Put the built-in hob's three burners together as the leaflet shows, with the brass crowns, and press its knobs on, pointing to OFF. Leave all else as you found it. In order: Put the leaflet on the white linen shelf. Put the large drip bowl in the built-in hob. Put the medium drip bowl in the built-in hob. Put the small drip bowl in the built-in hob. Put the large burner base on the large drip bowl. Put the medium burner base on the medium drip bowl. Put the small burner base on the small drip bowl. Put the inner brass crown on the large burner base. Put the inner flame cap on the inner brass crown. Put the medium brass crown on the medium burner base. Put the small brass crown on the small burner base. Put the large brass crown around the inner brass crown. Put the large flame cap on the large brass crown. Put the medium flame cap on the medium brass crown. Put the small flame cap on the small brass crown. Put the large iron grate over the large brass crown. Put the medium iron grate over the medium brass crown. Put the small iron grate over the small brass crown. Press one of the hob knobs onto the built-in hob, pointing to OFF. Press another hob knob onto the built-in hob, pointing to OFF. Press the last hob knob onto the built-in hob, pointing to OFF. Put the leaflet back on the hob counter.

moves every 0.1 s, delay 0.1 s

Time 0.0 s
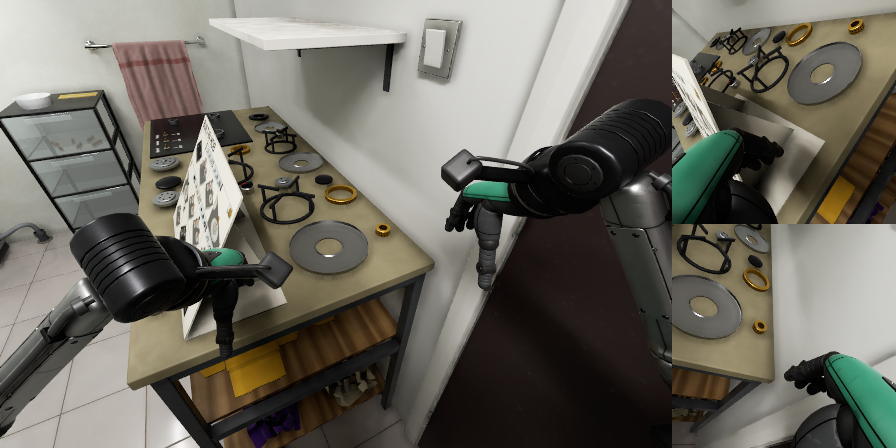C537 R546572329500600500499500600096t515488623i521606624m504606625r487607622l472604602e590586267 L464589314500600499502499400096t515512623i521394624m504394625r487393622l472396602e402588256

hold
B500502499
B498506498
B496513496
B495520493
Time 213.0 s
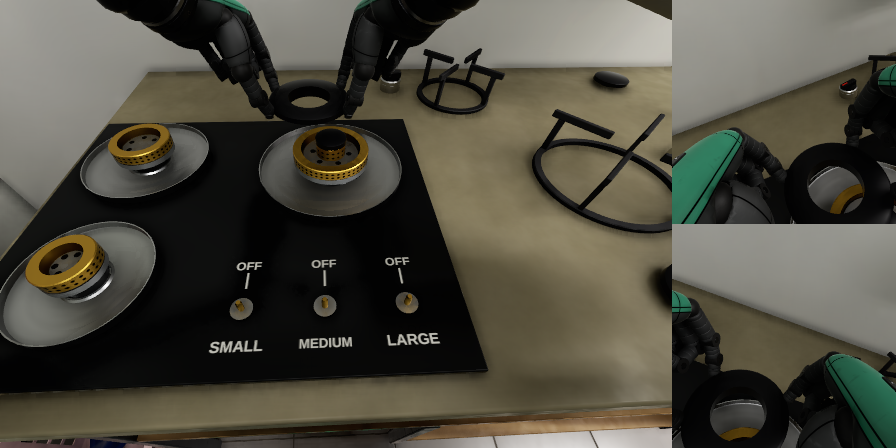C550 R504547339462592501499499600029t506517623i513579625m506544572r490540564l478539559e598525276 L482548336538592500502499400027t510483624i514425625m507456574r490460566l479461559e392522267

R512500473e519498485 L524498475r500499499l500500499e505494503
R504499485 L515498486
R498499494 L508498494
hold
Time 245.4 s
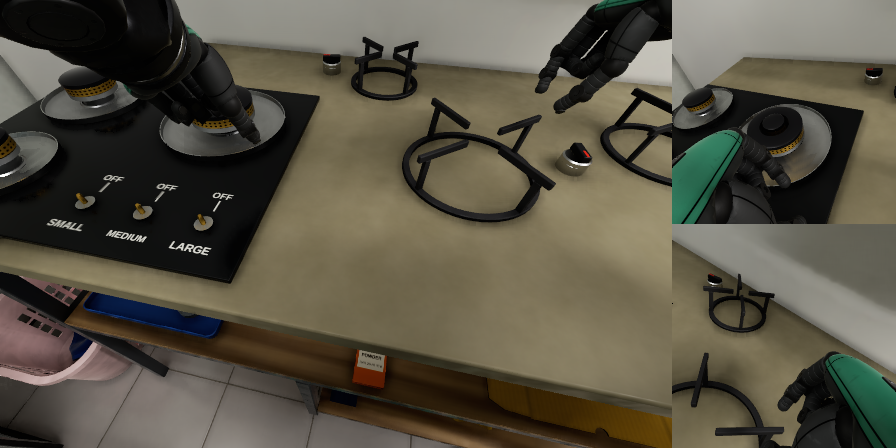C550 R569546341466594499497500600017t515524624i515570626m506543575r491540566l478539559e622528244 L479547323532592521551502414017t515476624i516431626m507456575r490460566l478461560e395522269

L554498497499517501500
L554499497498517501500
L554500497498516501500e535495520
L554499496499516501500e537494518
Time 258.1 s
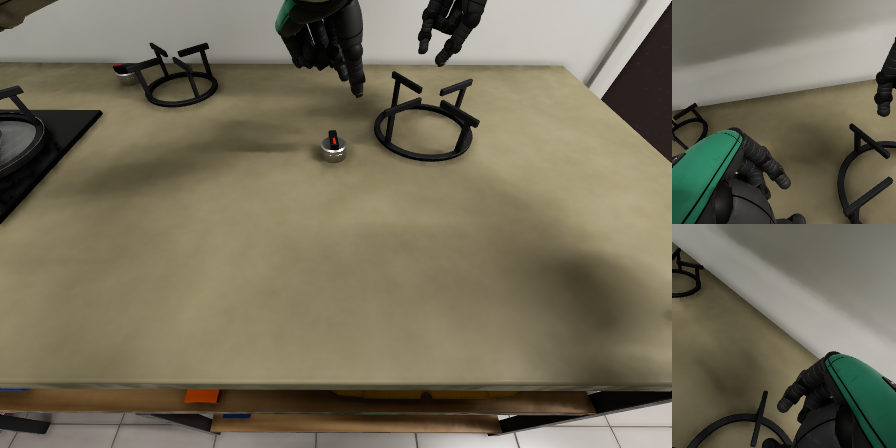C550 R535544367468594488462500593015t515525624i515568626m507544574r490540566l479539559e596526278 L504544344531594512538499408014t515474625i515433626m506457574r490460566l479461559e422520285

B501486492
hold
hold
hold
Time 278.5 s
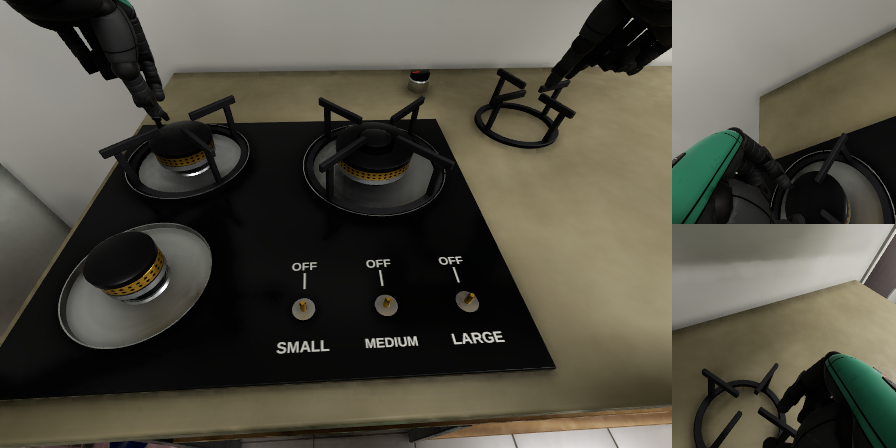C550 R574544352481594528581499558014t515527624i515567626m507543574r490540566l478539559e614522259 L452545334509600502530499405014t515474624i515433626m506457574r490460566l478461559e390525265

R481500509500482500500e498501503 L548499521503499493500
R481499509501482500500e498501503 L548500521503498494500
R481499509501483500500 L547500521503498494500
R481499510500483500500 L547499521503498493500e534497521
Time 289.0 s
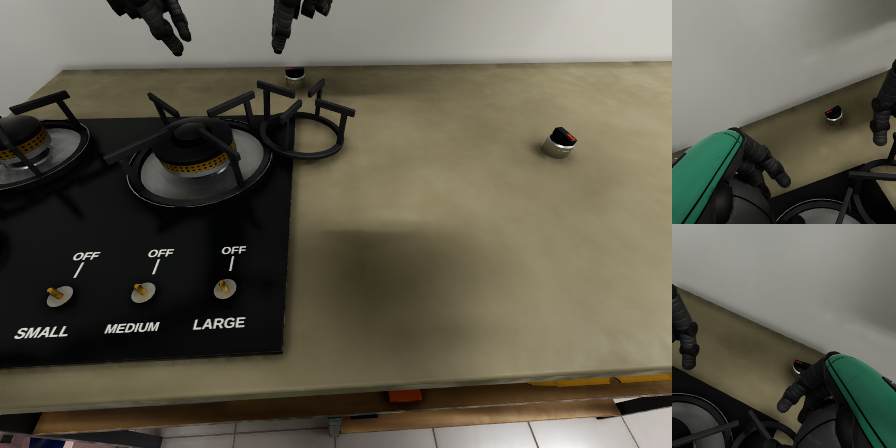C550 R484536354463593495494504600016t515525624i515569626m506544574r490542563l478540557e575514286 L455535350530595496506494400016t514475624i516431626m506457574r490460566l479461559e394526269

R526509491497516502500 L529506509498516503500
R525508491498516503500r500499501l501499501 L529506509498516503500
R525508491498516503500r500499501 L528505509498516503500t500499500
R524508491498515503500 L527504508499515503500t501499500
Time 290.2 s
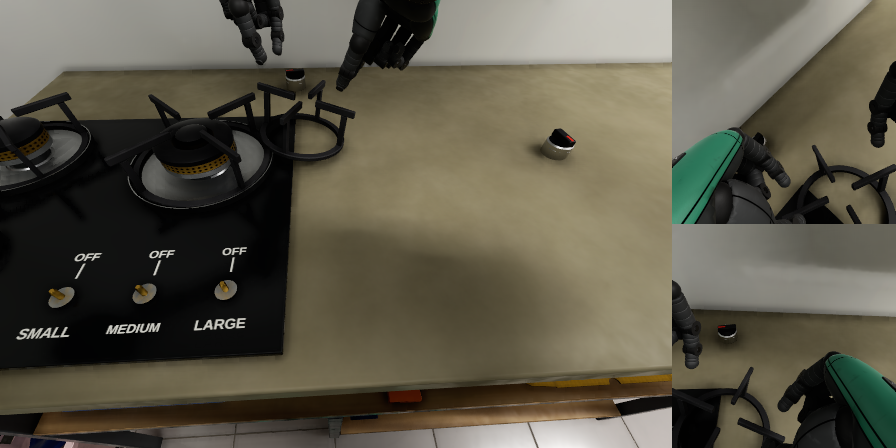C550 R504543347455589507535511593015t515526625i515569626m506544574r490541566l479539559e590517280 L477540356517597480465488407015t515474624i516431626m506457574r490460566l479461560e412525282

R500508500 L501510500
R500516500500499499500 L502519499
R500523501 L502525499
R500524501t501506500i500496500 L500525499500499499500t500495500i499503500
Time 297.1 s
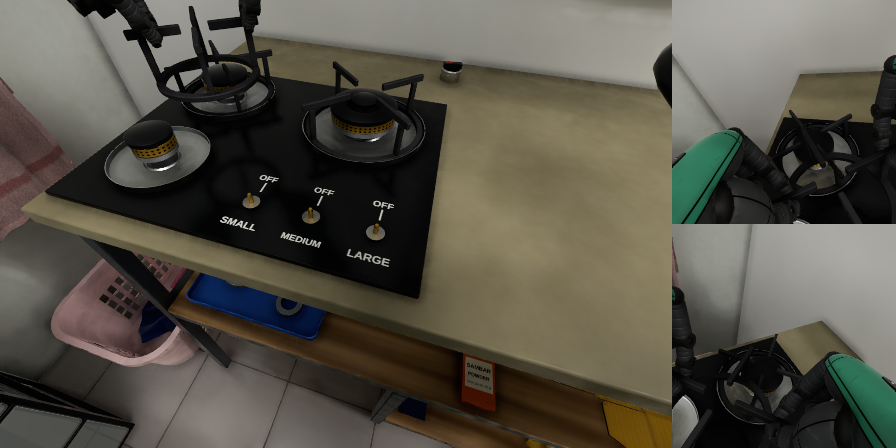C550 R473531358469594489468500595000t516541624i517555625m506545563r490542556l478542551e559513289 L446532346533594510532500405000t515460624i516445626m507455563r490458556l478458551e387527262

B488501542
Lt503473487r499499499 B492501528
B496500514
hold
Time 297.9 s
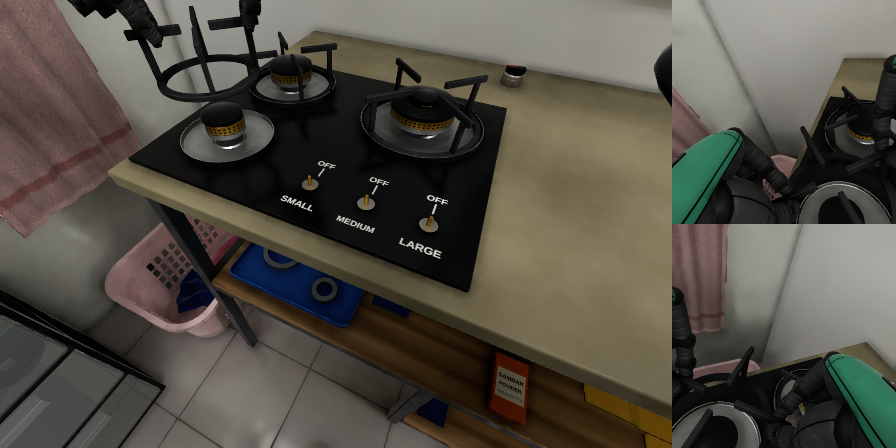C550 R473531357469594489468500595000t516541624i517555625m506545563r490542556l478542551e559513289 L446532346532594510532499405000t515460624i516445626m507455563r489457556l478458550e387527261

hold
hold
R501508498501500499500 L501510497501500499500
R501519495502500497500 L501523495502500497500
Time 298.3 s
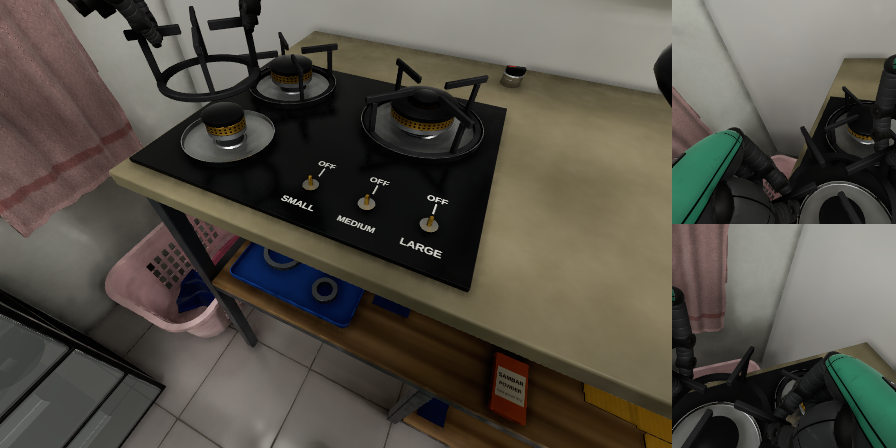C550 R473533357469595490468500595000t516541624i517555625m506545563r490542556l478542551e560514289 L446534346533594511532500405000t515460624i516445626m507455563r489457556l478458550e386527261

R501529494503499496500 L501534494503500496500
R501532494504499495500 L501538494504499495500
R501530496 L501534495
R500523498 L500525497
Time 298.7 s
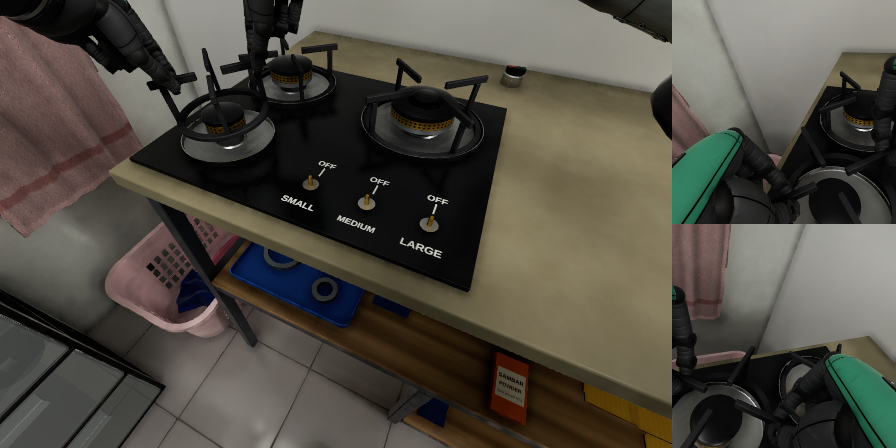C550 R473546355475597494467498594000t516541624i517555625m506545563r490542556l478542551e564519289 L447549344538591515533502406000t515460624i516445626m507455563r489457556l478458550e381534253

R498514498 L497514498
R496506497e499499500 L495507497
R498504498499500502500 L497501498499500502500
R503505500498500505500 L501500500498500505500
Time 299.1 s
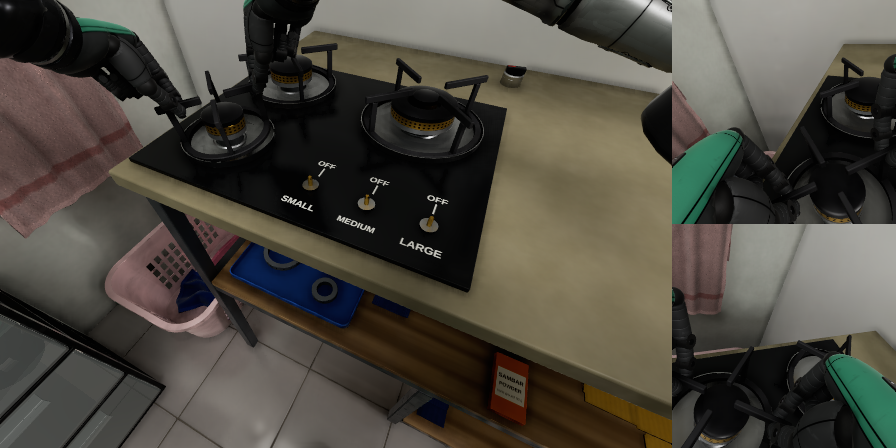C550 R472551355474596493467498594000t516541624i517555625m506545563r490542556l478542551e564520290 L446554343537592515533502406000t515460624i516445626m507455563r489457556l478458550e380535252

R506507502498500506500 L505500502498501506500
R505507502498500505500 L505500501498501506500
R503503500499500503500
hold
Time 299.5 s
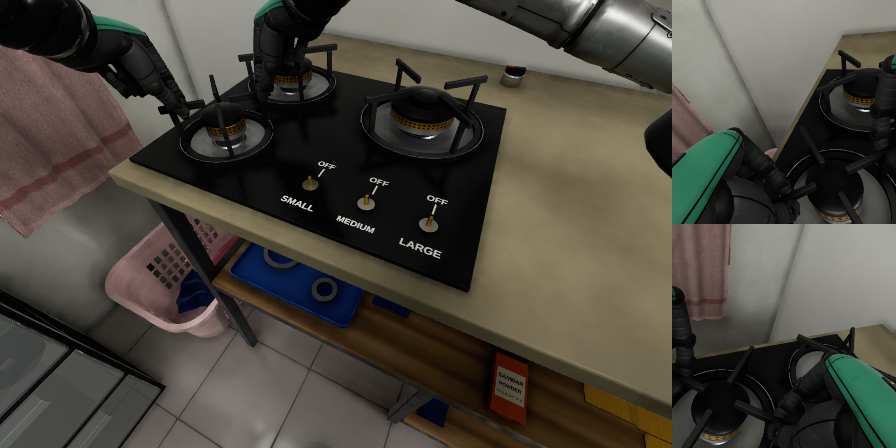C550 R474554355467594491467498594000t516541624i517555625m506545563r490542556l478542551e568524289 L447554344530594512532502405000t515460624i516445626m507455563r489457556l478458550e382535255

hold
R500499500
Rt503521491i503479490r500501500 L500500500t502479491i504522490
Rt501507498i501493498 L500499500t500493498i501508498
R500498500t500499500i500501500r500499500 Lt500501500i500499500
Rt500499500i500501500r500499500
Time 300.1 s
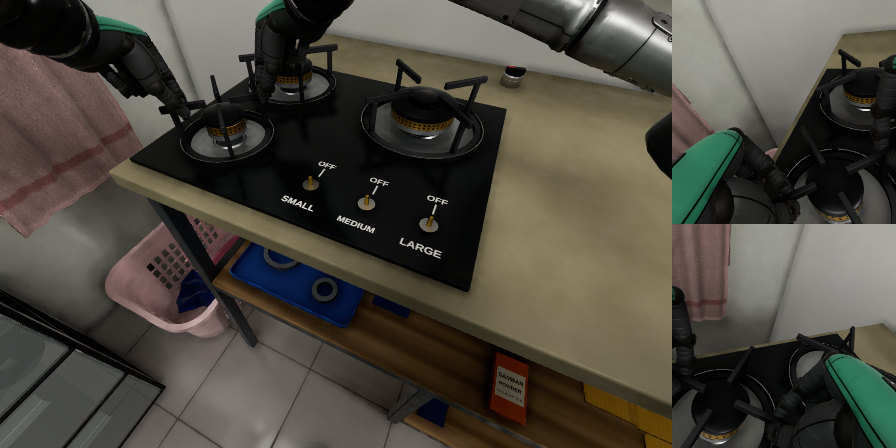C550 R474554355467594491467498594000t516540624i517556626m506545563r490543556l478542551e568524289 L447554344530594512532502405000t515461624i516444626m507455563r489457556l478458550e383535256

Rt500498500i500501500 Lt500502499i500499499
Rt500498500i500502500 Lt500502500i500498500
R500497499t500494499i499505499m500500502r500500501l500499501 L500497499t500505500i499495500m500500502r500501501l500501501
R500490499t499490499i498509499r500500502l500498504 L500490499t500510500i499490499m500501505r500501502l501503503
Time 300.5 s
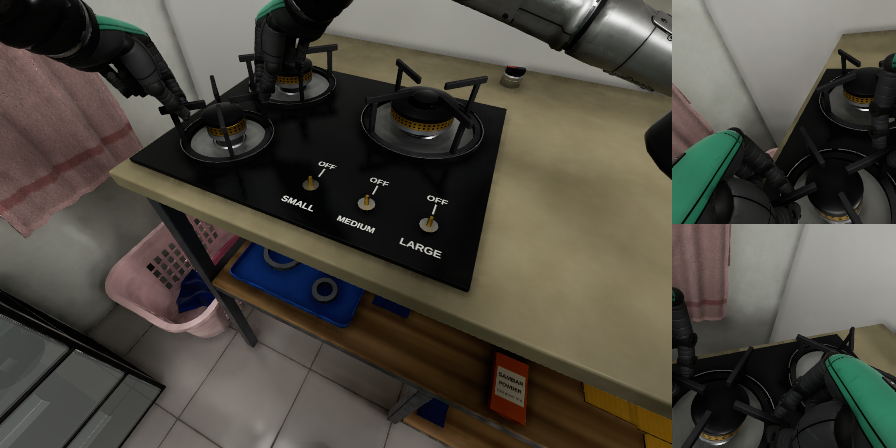C550 R474553355467594491467498594000t516537625i517558626m506545563r490541556l478542551e568524289 L447554344530594512532502405000t515463624i516442626m507455563r489457556l478458550e383535256

R500482499t499492500i498507500m500499504r500499506l500499503 L500481499t500508500i499492499m500501504r500500505l500501504e502491503
R500479499i499504500m500498508r500499504l501498504 L500478500i499495500m500502505r500501504l501502504
R500481499m500499507l501498503 L501480499m500502504r500501506l501501505
R501489500t500499500r500500502l501499503 L501488499m500501504r500501505l501500503
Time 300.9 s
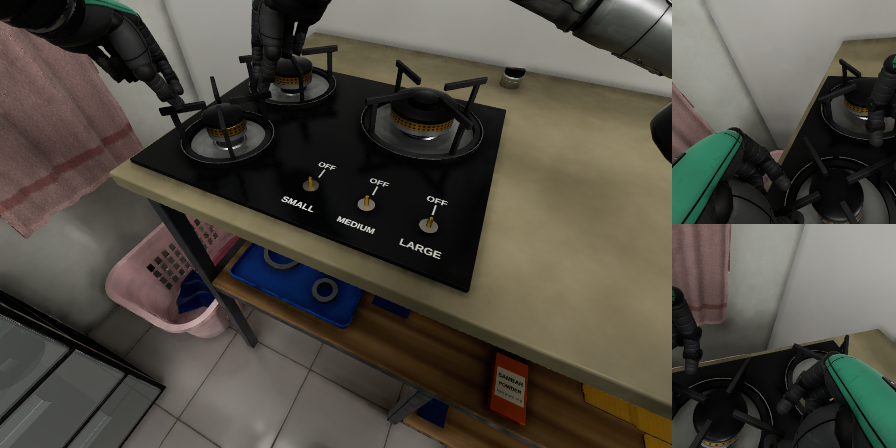C550 R473547355467594491467498594011t515528624i515566625m506543570r490540561l478539556e566521289 L447547344530594512532502405011t515472624i515433625m507457569r490459560l478460555e383532258

R500495500m500500502r500500502 L500495500i500501500r500501505l500499503
Rm500500502r500500502l501500502 Lr500500502l500500502
Rr500500502 Lm500499502r500500501
Rr500500502l500500501
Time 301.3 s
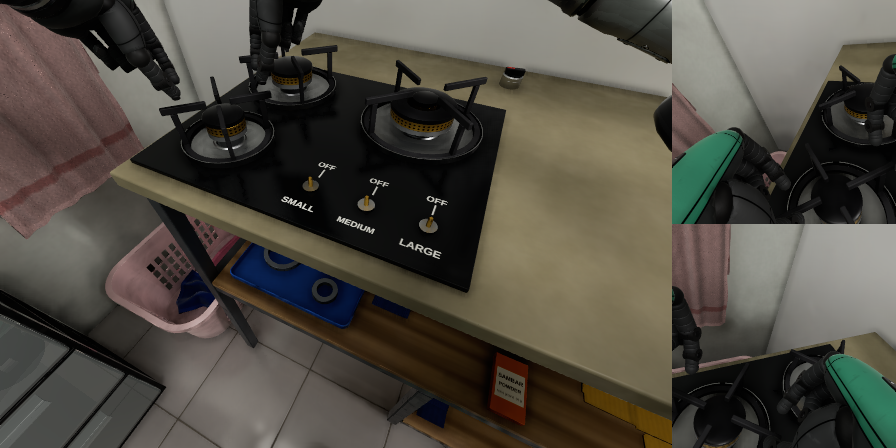C550 R474545355467594491467498594012t515528624i515566625m507544574r490540565l479538559e566520289 L447545344530595512532502405011t515472624i515434626m507457573r490460566l478461559e384532258

Rr500500502l500501501
Lt500501500i500498500m499500501
Lt500509502i500489502m499500510r500501505l501501502
Lt500523502i502475502m498486535r500499526l502503513
Lt500534500i502468499m497456548r498473551l499491538
Lt500531497i506473496m498442539r497446550l493458547
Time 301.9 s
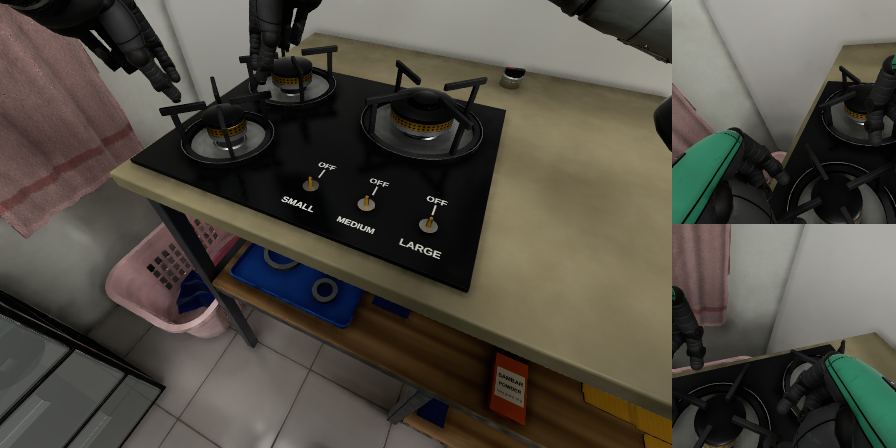C550 R474545355467594491467498594012t515528624i515566625m507544574r490540566l479539560e566520289 L447545344530595512532502405038t515487626i516415628m505453598r490462583l480464568e384532258

Lm500456517r497437528l491438530
Lm501476502r500462506l494446505
Lm500489499r501481498l499475494
Lr501493498l501489495
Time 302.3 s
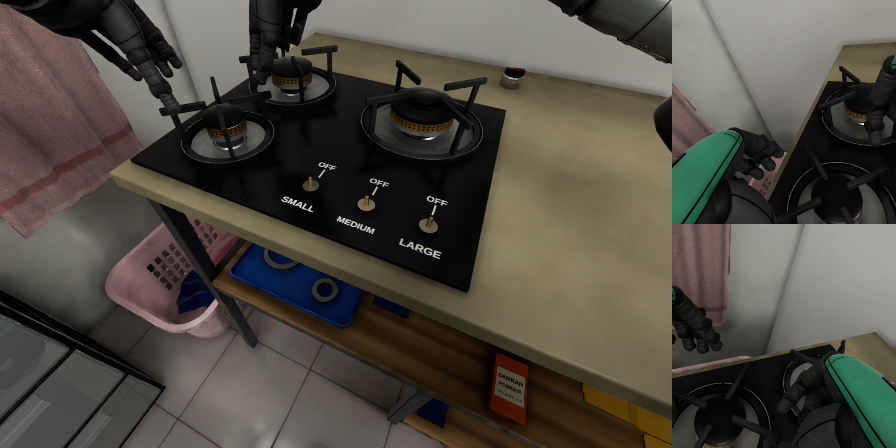C550 R474545355467594491467498594012t515528624i515566625m507544574r490540566l479539560e566520289 L447545344530595512532502405096t515512623i521395624m504399626r487399623l471402606e384532258

R506499501500501499500 L499499506500500501500t500495501i500510501m500507499r500502499l501507503
R517499502501503498500 L497499517499501504500t500489501i500516501m500512500r500510499l500512504
R530500504502505495500 L496499530497502506500t500486501i500515501m500512500r500511500l500511504
R542500506502507493500e523493494 L495499541496502509500t500487500i500513500m500512500r500511500l500510501
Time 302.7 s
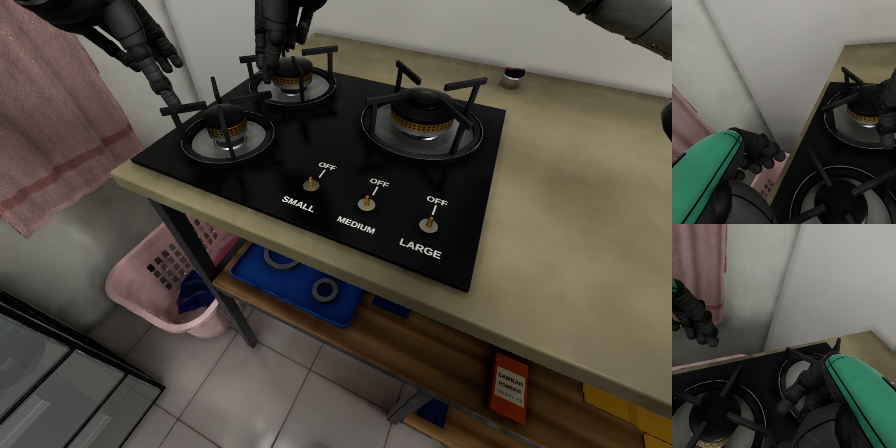C550 R479545356469595493470498595012t515528624i515566625m507544574r490540566l479539560e571520289 L446545349527596511531502405083t515504624i521407625m504404625r488402622l473411609e388531263

R549499507502508491500e525491492 L493499549496503511500t500488500i500513500m500512500r500512500l500507499
R552499507502508490500e526492490 L492499552497503511500t500487500i500512500m500512500r500512500
R552499506501508490500e522494491 L492498552497503511500t500488500i500512500m500512500r500512500l499508499
R552499506501509490500e521494490 L492498551497503511500t500489500i500511500m500512500r500512500l500504500
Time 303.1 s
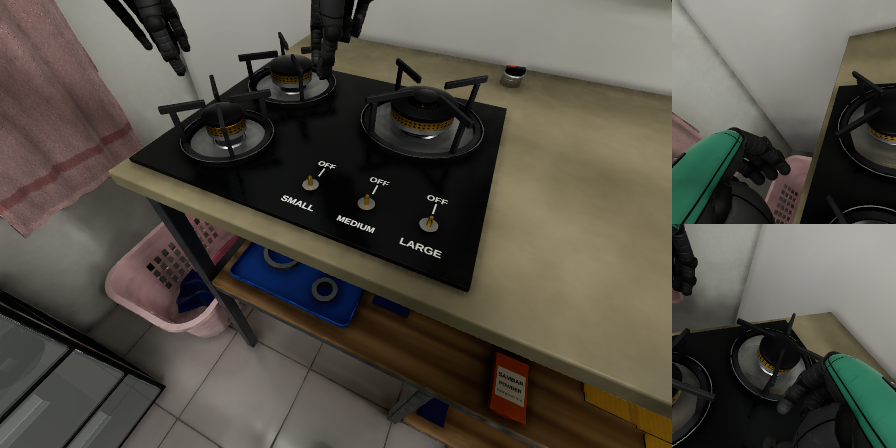C550 R500544359481598499481498598012t515528624i515566625m507544574r490540566l479539560e581517284 L443545369513599503526499404053t515489624i521422625m504419625r488417622l473421609e404526277

R551499507501509491500e520496490 L493498544498503510500t500490500i500505500m500511500r500512500l500505500
R549500507500508491500e517497491 L494499534499502509500t500491500i500504500m500505500r500505500l500504500
R543500506500507491500e513496492 L496499521500501506500t500497500m500504500r500505500l500504500
R533499505500505493500 L498499509t500497500
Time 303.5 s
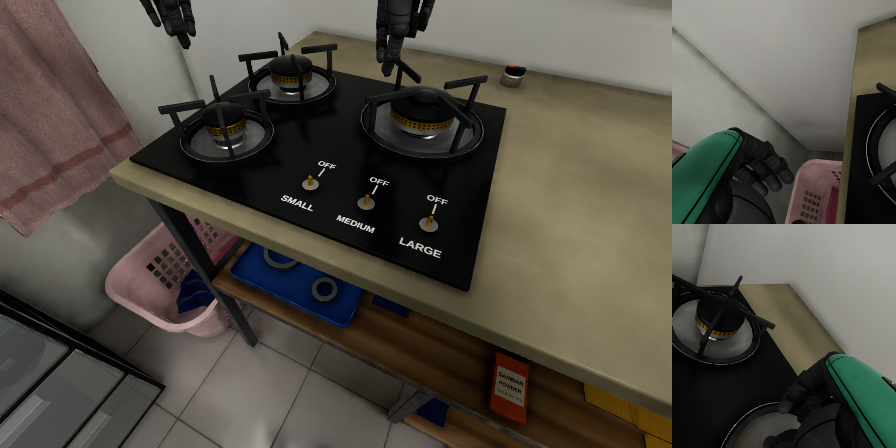C550 R522544362495600501494499600012t515528624i515566625m507544574r490540566l479539560e589515280 L440544386501600498522498403031t515477624i521431625m504430625r488428622l472428609e423519285

R520498502500503496500 Lt501495499i500503500m500503500
R508500500500502498500 Lt500499500i500500501m500501500
Li500499500
Lt500501500i500499500m500499500
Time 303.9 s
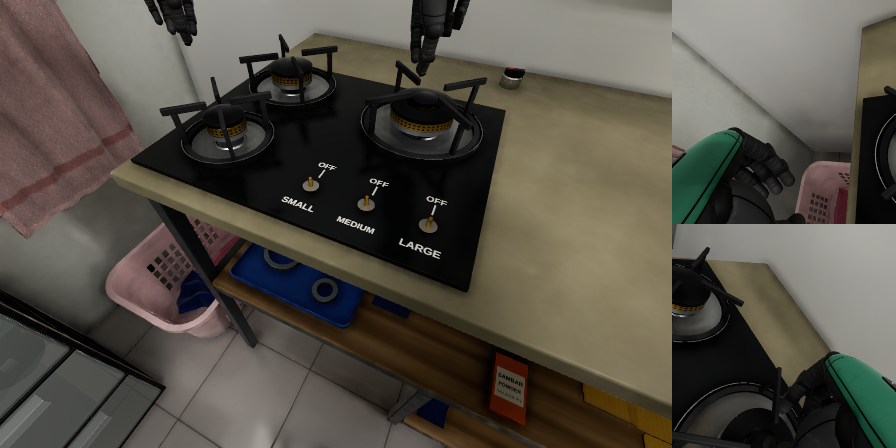C550 R530545363500600501498499600012t515528624i515566625m507544574r490540566l479539560e591515279 L439545388499600499522499402026t515474624i521432626m504433625r488431622l473429609e424520285

hold
hold
R500499500
R499499500 L500499500
hold
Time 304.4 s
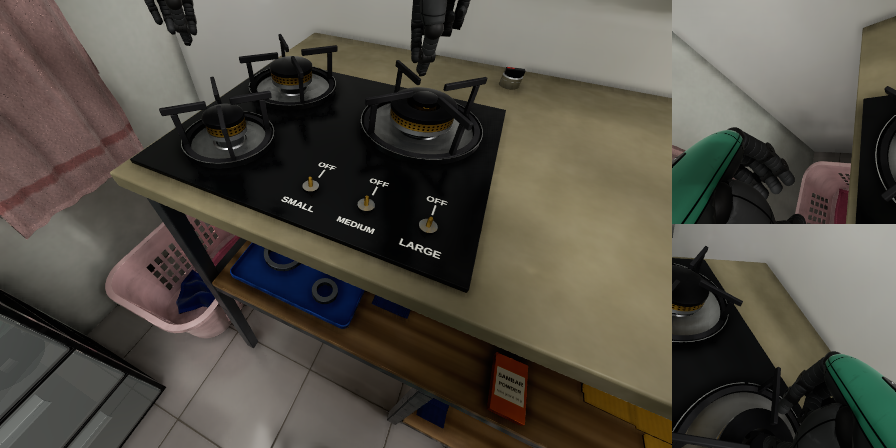C550 R530545363500600501498499600012t515528624i515566625m507544574r490540566l479539560e590515279 L439545388499600499522499403027t515474624i521432625m504432625r488431622l473429609e424519285

hold
hold
L500499499 B500499497
B501495486
B503490471
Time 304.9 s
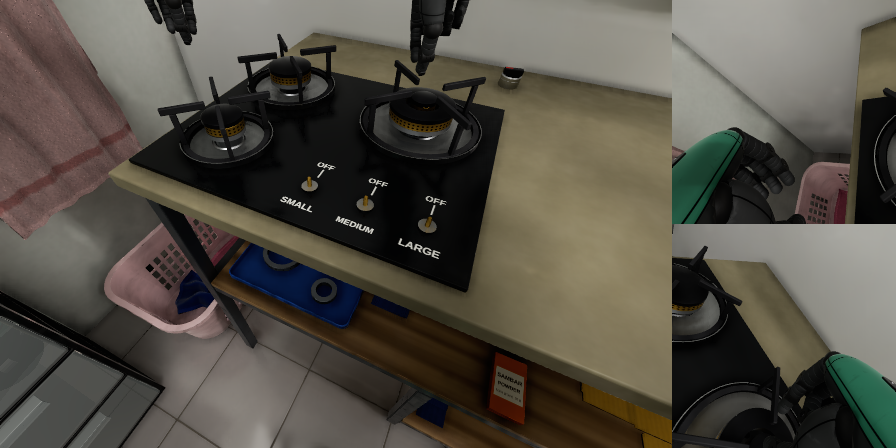C550 R529544363500600501498499600012t515528624i515566625m507544574r490540566l479539560e591515280 L439545388500600499522499403027t515474624i521432625m504432625r488431622l473429609e424519285

B504484456
R504501501 B505480444
B505477435
B505475429
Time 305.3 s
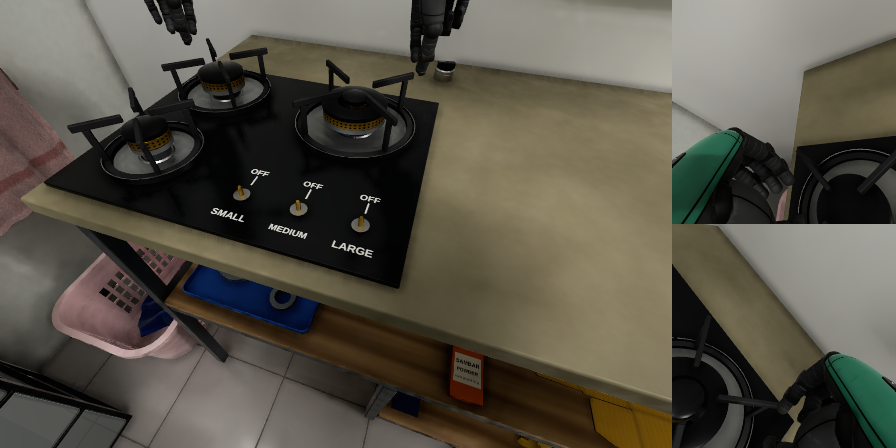C550 R529545363500600501498499600012t515528624i515566625m507544574r490540566l479539560e590515279 L439545388500600499522499402027t515474624i521432625m504432625r488431622l473429609e424519285

L500498499 B505474427
B505475429
B505477435
B505480444
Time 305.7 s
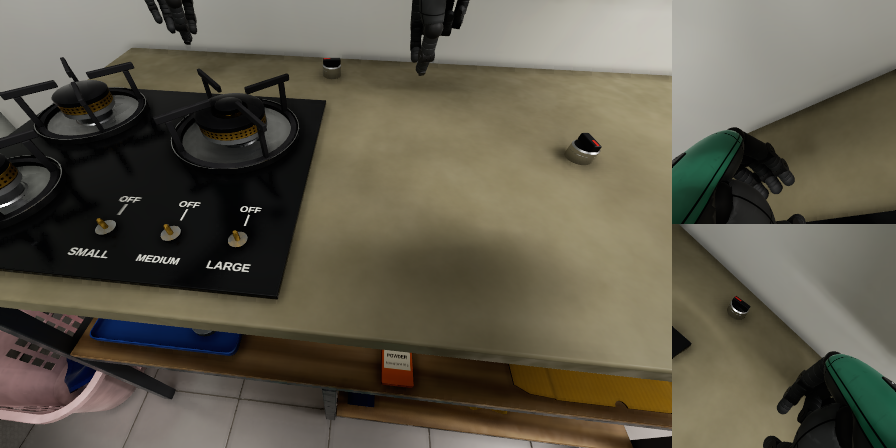C550 R529545363500600501498499600012t515528624i515566625m507544574r490540566l479539560e590515279 L439545388499600499522499402027t515474624i521432625m504432625r488431622l473429609e423519285

B504484455
B502489469
B501495485
B503494496
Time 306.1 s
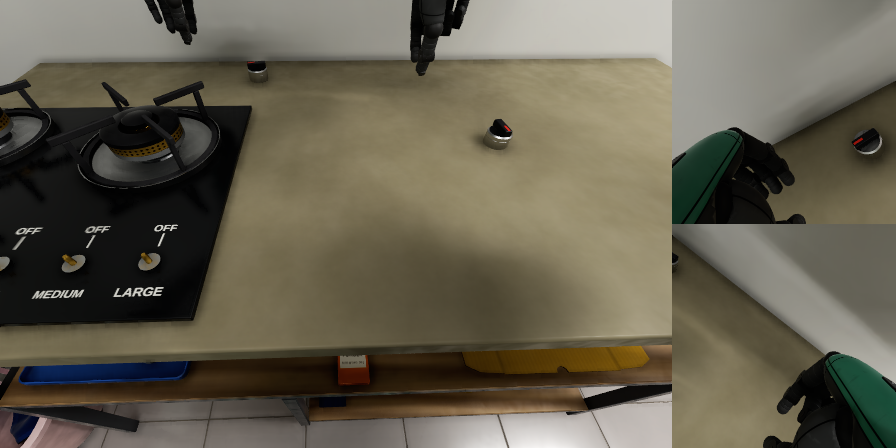C550 R529545363499600501498499600012t515528624i515566625m507544574r490540566l479539560e589515279 L439544388499600499522499402027t515474624i521432626m504432625r488431622l473429609e423519285

B510483500
B518469500
B523460500
B523458499
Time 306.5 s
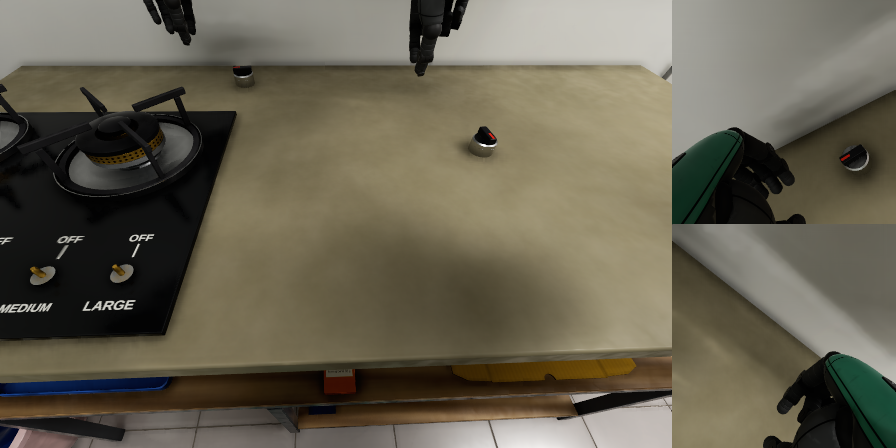C550 R529545363500600501498499600012t515528624i515566625m507544574r490540566l479539560e590515280 L439545388500600499522499402027t515474624i521432625m504432625r488431622l473429609e424519285

B520464499
B513477500
hold
hold
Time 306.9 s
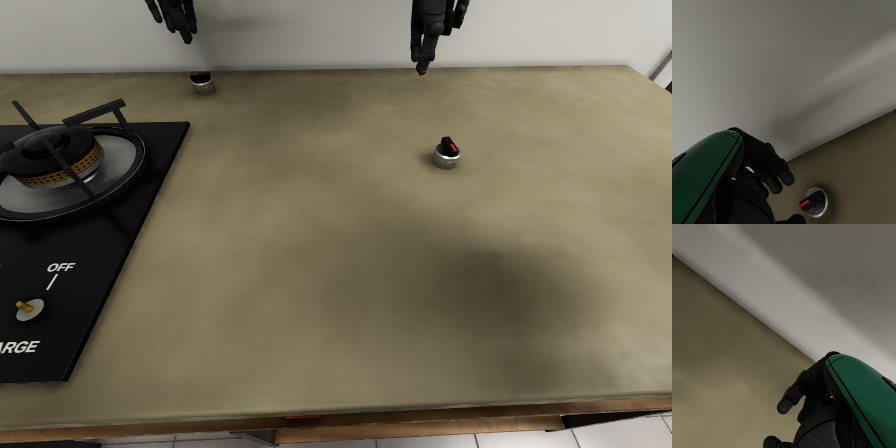C550 R529545363499600501498499600012t515528624i515566625m507544574r490540566l479539560e589515279 L439545388499600499522499402027t515474624i521432625m504432625r488431622l473429609e423519284

hold
hold
hold
hold
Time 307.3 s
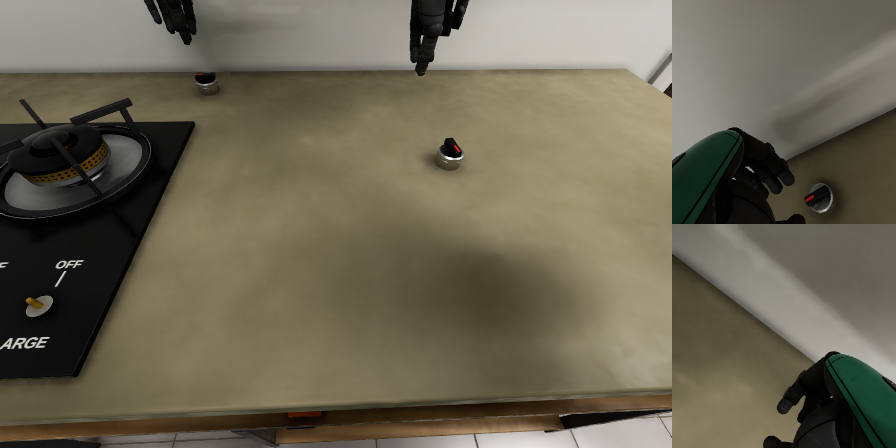C550 R529545363500600501498499600012t515528624i515566625m507544574r490540566l479539560e590515280 L439545388499600499522499402027t515474624i521432625m504432625r488431622l473429609e424519285

hold
hold
hold
hold
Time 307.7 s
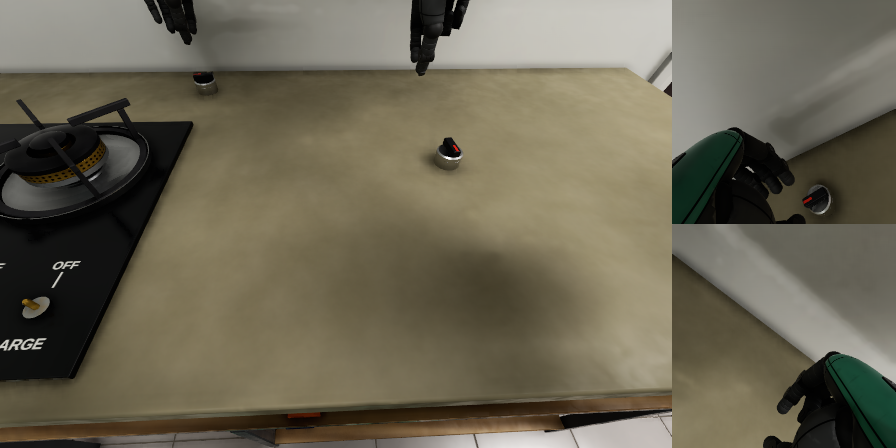C550 R529545363500600501498499600012t515528624i515566625m507544574r490540566l479539560e590515280 L439545388499600499522499402027t515474624i521432625m504432625r488431622l473429609e424519285

L499510505
L497521510500501500500
L496532513
L496536513500501500500t500498500i500503500m500503500r500503500l500503500
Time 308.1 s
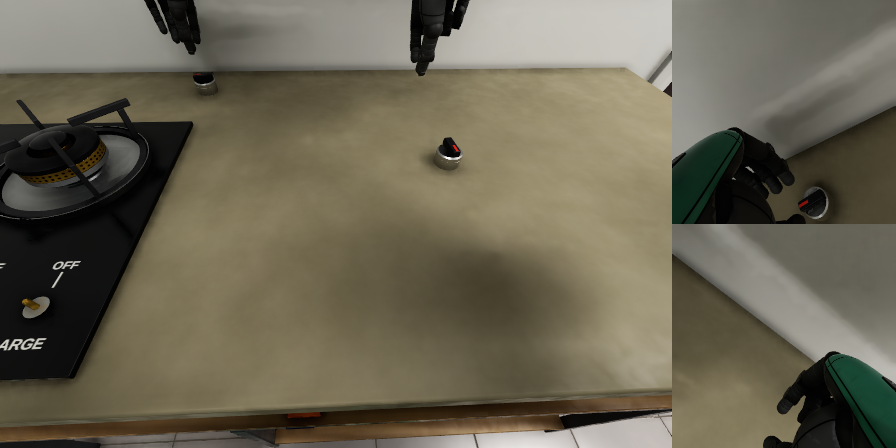C550 R529545363500600501498499600012t515528624i515566625m507544574r490540566l479539560e590515280 L438553391500600499521499402027t515474624i521432626m504432625r488431622l473429609e427522286

L498534508t500496500i500505500m500505500r500505500l500505500
L500526503i500506500m500505500r500505500l500505500
L499514500t500497500i500506500m500505500r500505500l500505500
Lt500497500i500506500m500505500r500505500l500505500
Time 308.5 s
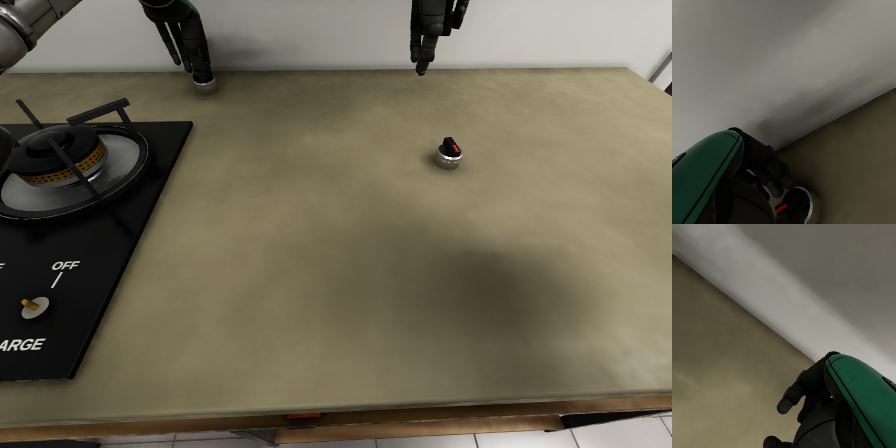C550 R529545363500600501498499600012t515528624i515566625m507544574r490540566l479539560e590515280 L438564393500600499521499402018t515471624i521438626m504437625r488437622l472435609e428527287

L500501500t500497500i500506499m500504500r500505500l500505500
Lt500499500i500501499m500504500r500505500l500505500
Lt500501500m500505500r500505500l500505500
Lr500505500l500505500
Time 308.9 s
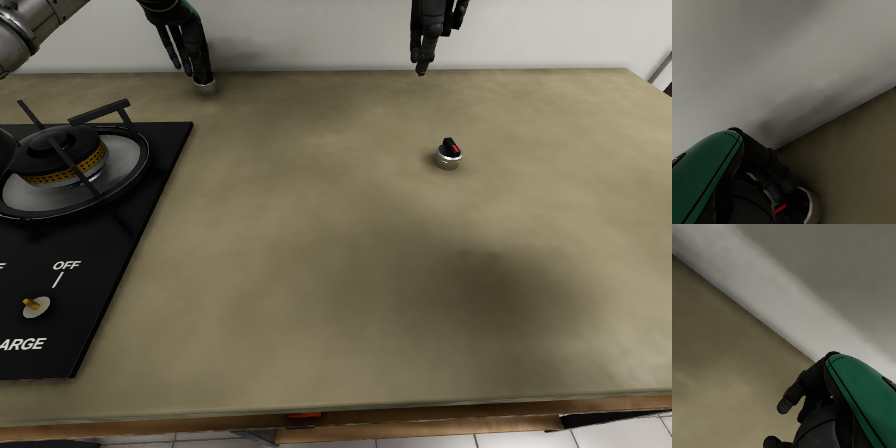C550 R529545363500600501498499600012t515528624i515566625m507544574r490540566l479539560e590515280 L438564394500600499521499402014t515470624i521440625m504442625r488443622l472441609e429527287

Li500499500m500505500r500506500l500505500
Lm500505500l500505500
Lt500498500m500499500r500500499l500501500
Lt501491498i500503499m500500499
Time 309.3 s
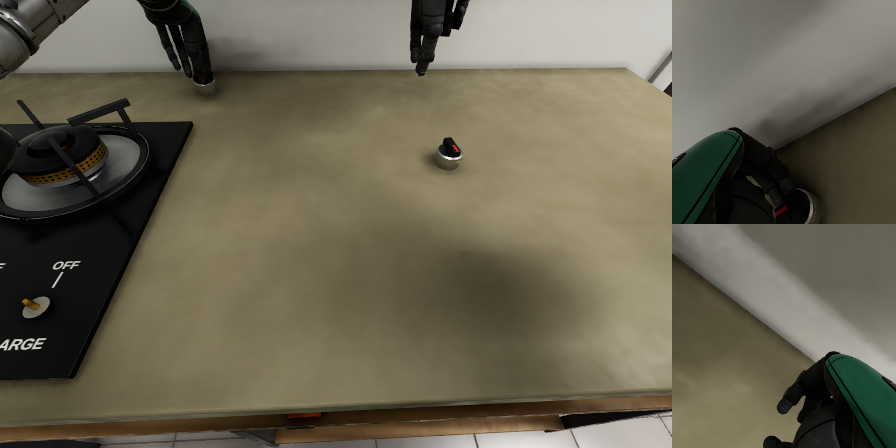C550 R529545363500600501498499600012t515528624i515566625m507544574r490540566l479539560e590515280 L438564394500600499521499402014t515472624i521440625m504446625r488448622l472446609e429527287

Lr500498500
hold
L499501500t500493499m500502500r500501500
Rt500496501i500506501m499500504r500500501 Lt500493499i500501500m500503499r500501500
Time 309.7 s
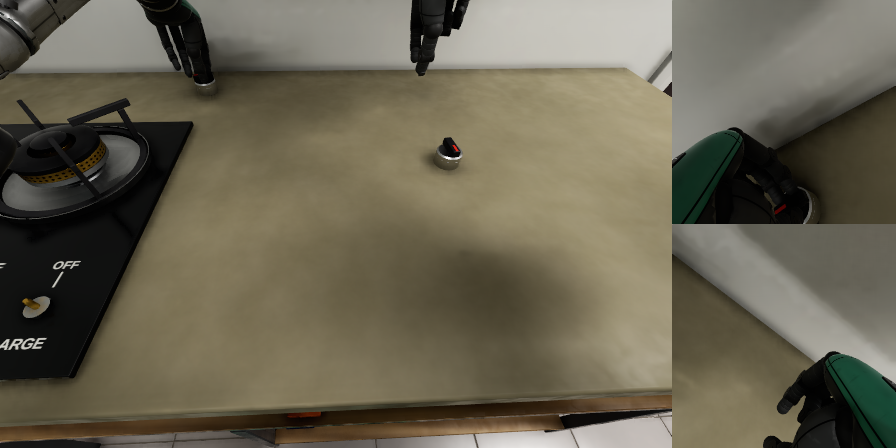C550 R529545363500600501498499600012t515528624i515566625m507544574r490540566l479539560e590515280 L438564394500600499521499402009t515468624i521442624m504444625r488446622l472445609e429527287

Rt500484503i500519503m499505523r500496511l501499504 Lt500492498i500502500m500504499
Rt500470501i502527501m497528544r498511540l501500525 Lt500490497i500503499m500505498r500501500l500501500
Rt500466498i505529498m497552544r495546554l497523546 Lt500489497i500504499m501506498
Rt500475496i505522496m496550527r497565541l491557540 Lt501488497i500505499r500501500
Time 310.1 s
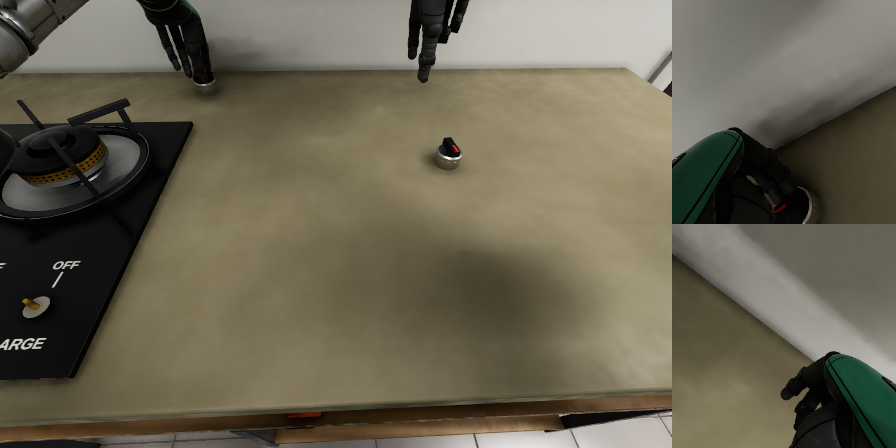C550 R529545363500600501498499600065t515501626i517593627m503568618r488550607l479539587e590515280 L438564393500600499521499402008t515467624i521443624m504445625r488448621l472446609e429527287

Rm501537507r499555515l492559518 Lt501487496
Rm502518500r502524500l496542496 Lt500485495i499506498m500507497r500501500l501501500
Ri501501500r501510498l500516494
Rm501503500 Lt500483494i499507497m500508497r500501500
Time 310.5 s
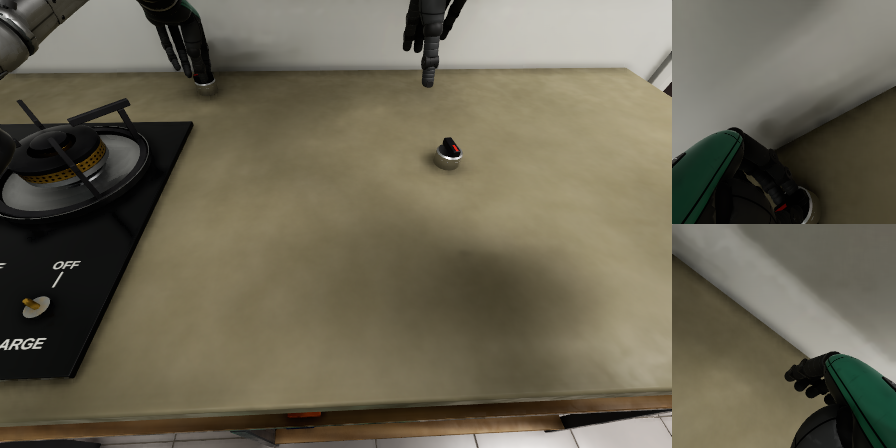C550 R529545363500600501498499600096t515488623i521606624m504606625r488603622l472601604e590515280 L438564394500600499521499402007t516466624i521444625m504445625r488449621l473447609e429527287

Rt500503501i500498501m500499500r500501499l500503499
R506500498500502500500t500511501i500490501m500493500r500493500l500498501 L499500500t501481493i500508497
R516500494500506500500t500516501i500489501m500488500r500488500l501493504 L499497500500500500500
R528499488500510500500i500488500m500488500r500488500l501490505 L500494500
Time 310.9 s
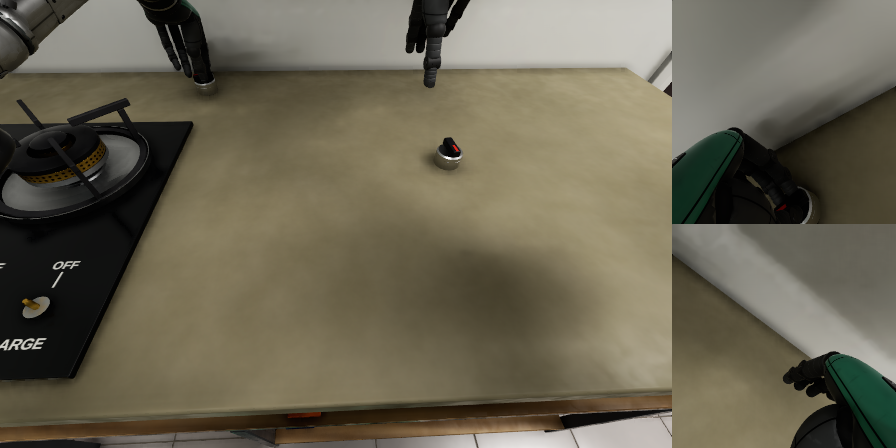C550 R533545362500600501502499600085t515498625i521597626m504599625r488599622l472599605e592515278 L438564393500600499521499402006t516466624i521444625m504445626r488449621l473447609e429527287

R538499484500513500500t500511500i500489500m500488500r500488500l500489504 L500490499
R544499481500515500500t500512500i500488500m500488500r500488500l500490503 L501482497t501481493i499510496m501509495
R546500480499517500500t500514500i500488500m500488500r500488500l500490501e526501478 L500473494
R547500480499517500500t500512500i500488500m500488500r500488500l500488500e524499477 L501464489
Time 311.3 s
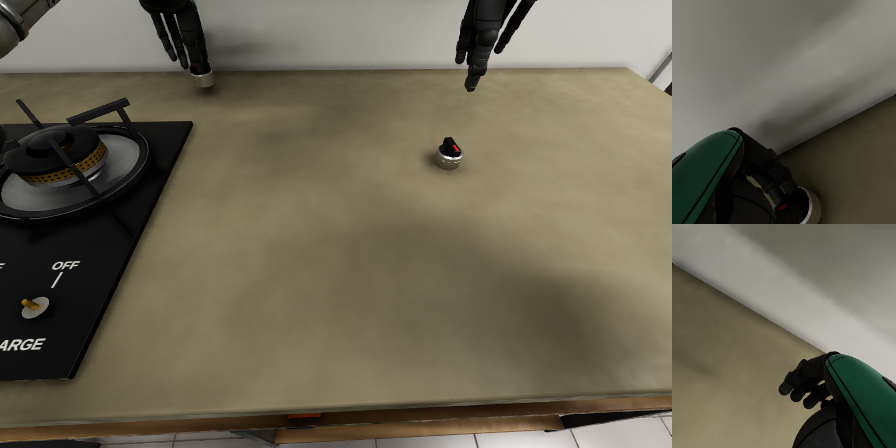C550 R550544355499600501524499597055t515513624i521582625m504584625r488583622l473585610e603516270 L438556392500600499521499402006t516466624i521444625m504445625r488449621l473447609e428524287

R547500480499517500500t500510500i500488500m500488500r500488500l500489500 L501457482
R546499481500517499500t500508500i500490500m500488500r500489500l500489500 L504460472500501500500e469488489
R544500481500516499500t501502500i500498500m500499500r500495500l500495500 L508474462500502500500
R544500481499515500500t500499500i500498500m500499500l500499500 L511486455499503499500
